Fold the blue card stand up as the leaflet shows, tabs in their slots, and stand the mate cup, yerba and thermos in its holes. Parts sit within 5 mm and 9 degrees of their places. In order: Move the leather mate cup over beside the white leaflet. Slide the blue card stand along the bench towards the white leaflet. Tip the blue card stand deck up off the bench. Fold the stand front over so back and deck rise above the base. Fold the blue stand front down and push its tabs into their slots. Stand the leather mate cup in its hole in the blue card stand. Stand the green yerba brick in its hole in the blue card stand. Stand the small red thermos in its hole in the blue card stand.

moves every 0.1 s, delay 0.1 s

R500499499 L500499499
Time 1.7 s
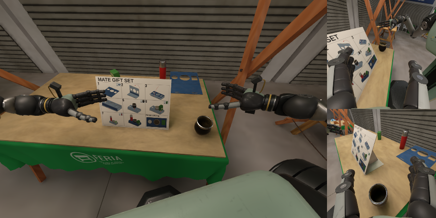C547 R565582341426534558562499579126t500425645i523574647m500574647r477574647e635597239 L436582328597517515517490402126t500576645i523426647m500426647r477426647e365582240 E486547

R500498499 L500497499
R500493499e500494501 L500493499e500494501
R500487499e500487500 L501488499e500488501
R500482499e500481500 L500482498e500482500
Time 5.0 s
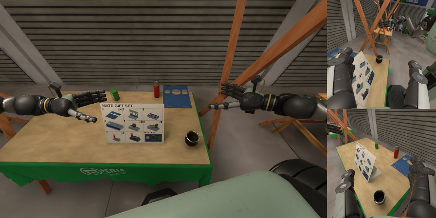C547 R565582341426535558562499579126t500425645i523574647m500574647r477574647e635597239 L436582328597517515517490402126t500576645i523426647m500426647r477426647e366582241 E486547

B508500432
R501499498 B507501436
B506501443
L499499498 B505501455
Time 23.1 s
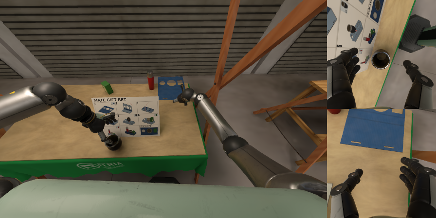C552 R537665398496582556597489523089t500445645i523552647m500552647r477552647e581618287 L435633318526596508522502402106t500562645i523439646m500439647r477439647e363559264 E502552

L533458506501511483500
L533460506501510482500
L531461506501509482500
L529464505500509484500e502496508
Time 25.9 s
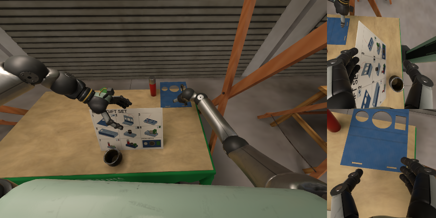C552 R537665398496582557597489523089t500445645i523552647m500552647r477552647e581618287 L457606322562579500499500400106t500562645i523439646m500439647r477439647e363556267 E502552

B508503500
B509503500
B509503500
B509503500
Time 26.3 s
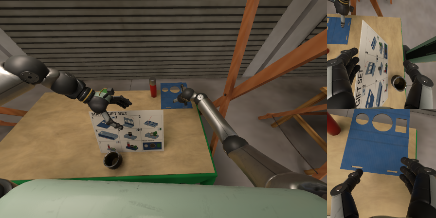C552 R537665398496582556597489523089t500445645i523552647m500552647r477552647e581618287 L457606322562579500499500400106t500562645i523439646m500439647r477439647e363556267 E502552

B510503500
B510503500
B510503500
B510503499
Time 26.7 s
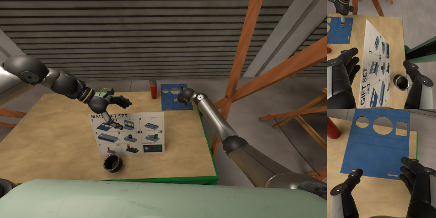C552 R537665398496582556597489523089t500445645i523552647m500552647r477552647e581618287 L457606322562579500499500400106t500562645i523439646m500439647r477439647e363556267 E502552

L501499498 B511503499
B510503500
B510504500
B510504500
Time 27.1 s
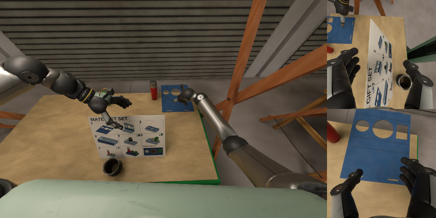C552 R537665398496582556597489523089t500445645i523552647m500552647r477552647e581618287 L457606322562579500499500400106t500562645i523439646m500439647r477439647e363556266 E502552

B510503500
B509502500
B508502500
B507503500
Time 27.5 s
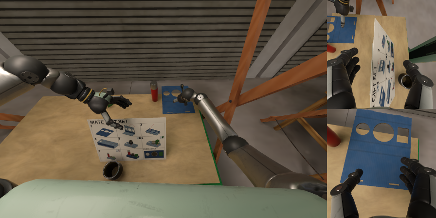C552 R537665398496582556597489523089t500445645i523552647m500552647r477552647e581618286 L457606322562579500499500400106t500562645i523439646m500439647r477439647e363556266 E502552

B507503500
B507502500
B506502500
B505502500
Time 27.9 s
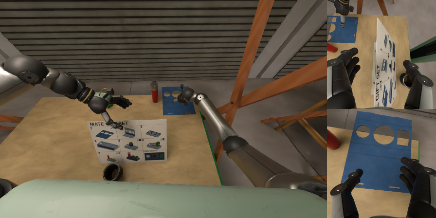C552 R537665398496582556597489523089t500445645i523552647m500552647r477552647e581618287 L457606322562579500499500400106t500562645i523439646m500439647r477439647e364556266 E502552

B504501500
B503501500
B503501500
hold
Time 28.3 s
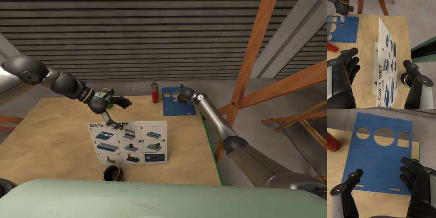C552 R537665398496582556597489523089t500445645i523552647m500552647r477552647e581618287 L457606322562579500499500400106t500562645i523439646m500439647r477439647e363556266 E502552

hold
hold
hold
hold
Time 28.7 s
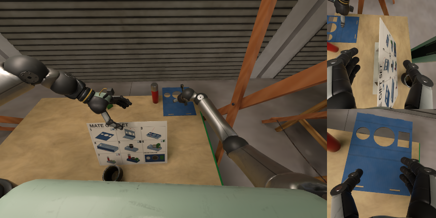C552 R537665398496582556597489523089t500445645i523552647m500552647r477552647e581618287 L457606322562579500499500400106t500562645i523439646m500439647r477439647e363556266 E502552

hold
hold
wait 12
R500507500501502500500
R498516502501504500500
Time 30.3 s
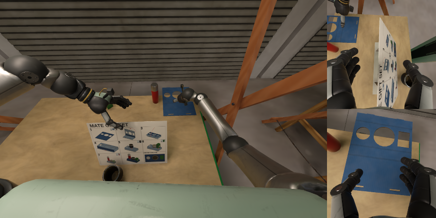C552 R537665398496582557597489522089t500445645i523552647m500552647r477552647e581618287 L457606322562579500499500400106t500562645i523439646m500439647r477439647e363556267 E502552

R496526504502505501500
R495531505502506501500
R497528502502505500500
R499521501502504500500
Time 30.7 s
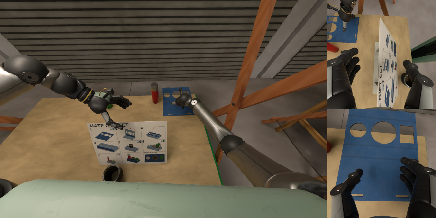C552 R535677400500581558598490514089t500445645i523552647m500552647r477552647e579617288 L457606322562579500499500400106t500562645i523439646m500439647r477439647e363556267 E502552

R500517500
R500515499
R500514499e496497504
R501512498
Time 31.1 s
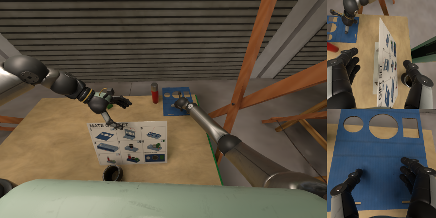C552 R535685401502580559599489512089t500445645i523552647m500552647r477552647e576618288 L457606322562579500499500400106t500562645i523439646m500439647r477439647e363556267 E502552

R504507493498500500500
R507506485495500500500
R510506475493500500500
R513507468491499500500
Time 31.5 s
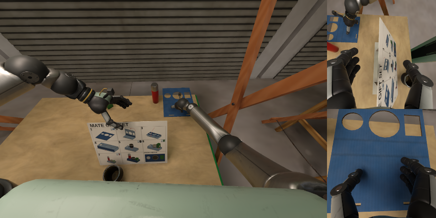C552 R536686398502582557599489512089t500445645i523552647m500552647r477553646e577618288 L457606322562579500499500400106t500562645i523439646m500439647r477439647e364556267 E502552

R515507463489499500500
R515507460488499499500r500499501e507511482
R514507459489499499500
R514508459490499499500
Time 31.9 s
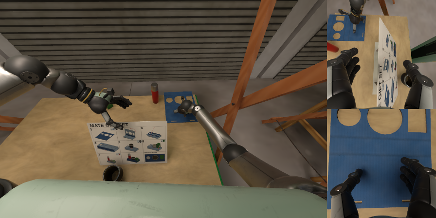C552 R541686383501589545599491515090t500445645i523552647m500552647r477553646e581623280 L457606322562579500499500400106t500562645i523439646m500439647r477439647e363556267 E502552

R513508458492499499500
R512508458494499499500
R511508458
R510508457497499499500e509510468
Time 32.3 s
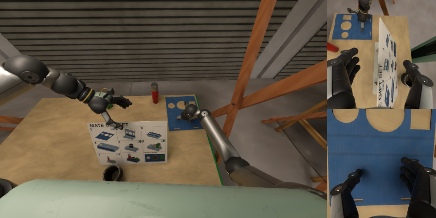C552 R545686367500593538598493516090t500445645i523552647m500552647r477553647e582629269 L457606322562579500499500400106t500562645i523439646m500439647r477439647e364556267 E502552

R509508457
R509508457497499498500
R508508456
R507509457497499499500
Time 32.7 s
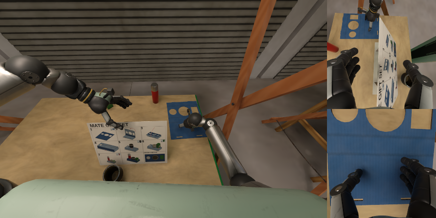C552 R548686350500593536598493517090t500445645i523552647m500552647r477553647e584634254 L457606323562579500499500400106t500562645i523439646m500439647r477439647e363556267 E502552

R506509457
R506509456497499498500r500498501
R506509456496499498500e504501469
R504509455495499498500e501501470
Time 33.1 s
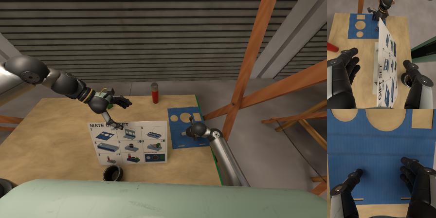C552 R550686334500594534598494518089t500445645i523552647m500552647r477554647e584636238 L457606323562579500499500400106t500562645i523439646m500439647r477439647e364556268 E502552

R503510456495499498500r500497501
R502510456495499498500
R502510455495499498500
R501510455495498498500t500499501
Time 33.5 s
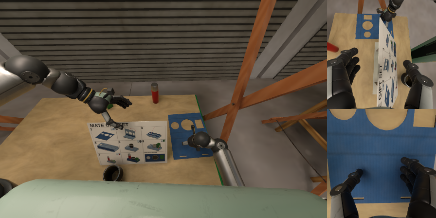C552 R550685317500596530598495518089t500446645i523552647m500552647r477555647e580637224 L457606323562579500499500400106t500562645i523439646m500439647r477439647e364556268 E502552

R501510455494498498500r500496501
R500511456494499498500r500495500
R499511459495499498500
R500511462496498498500t500498501
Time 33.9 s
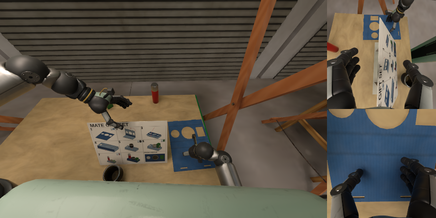C552 R549685301499597524598496518089t500446645i523552647m500552647r477555646e575635209 L457606323562579500499500400106t500562645i523439646m500439647r477439647e364556268 E502552

R501510470r500494501
R502510478497498497500t500498501e531494500
R502510487r500494502
hold
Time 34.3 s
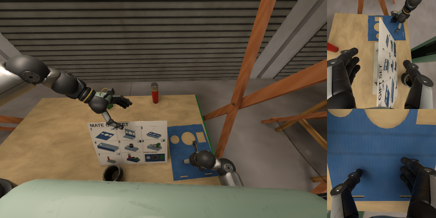C552 R548685291499598522598497519089t500445645i523552647m500552647r477554646e577631201 L457606323562579500499500400106t500562645i523439646m500439647r477439647e364556268 E502552

R502510494r500494502
hold
Rr500493502
Re533496508
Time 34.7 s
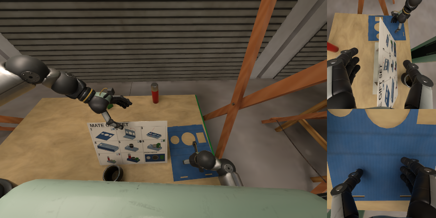C552 R548685291499598521598497519089t500446645i523552647m500552647r477555646e577631200 L457606323562579500499500400106t500562645i523439646m500439647r477439647e364556268 E502552

Rt500497501r500492502e535494505
Re536493504
Re536493505
R502511495t500497500r500492501e536493506
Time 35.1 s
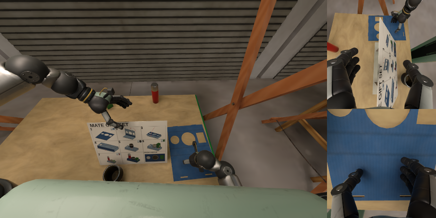C552 R548685291499598521598497519089t500446645i523552647m500552647r477554647e579630199 L457606323562579500499500400106t500562645i523439646m500439647r477439647e364556268 E502552

Rr500492501e535493506
R502510495e533493507
R501504497e521496506
R500495499e506500504
